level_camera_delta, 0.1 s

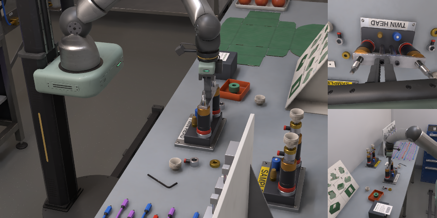R 108 832 1528, 0 100 0, 15 0 99, 8. Base. Camera 999, -2 50 87, 100 4 0

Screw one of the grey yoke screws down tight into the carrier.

R499501501500517500515 B500500500
